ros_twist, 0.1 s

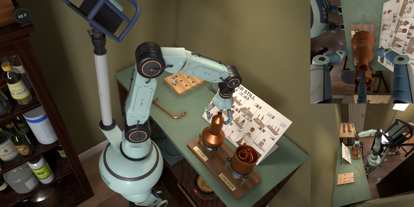R 344 -171 1165, -1 0 -100, 86 -50 -1, 76, tips 0 -46 147, 40 23 147, -40 23 147. Base. Camera -357 -644 2157, 38 54 -75, 82 -57 0

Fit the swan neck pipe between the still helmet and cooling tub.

twist: {linear: {x: -0.002, y: 0.000, z: 0.122}, angular: {x: 0.00, y: 0.00, z: 0.00}}
gripper: {position: 0.075}
thumb: {thumb_x: 0.000, thumb_y: 0.000, thumb_z: 0.000}
index: {index_x: 0.000, index_y: 0.000, index_z: 0.000}
middle: {middle_x: 0.000, middle_y: 0.000, middle_z: 0.000}
cmd_vel: {linear: {x: 0.000, y: 0.000}, angular: {z: 0.00}}
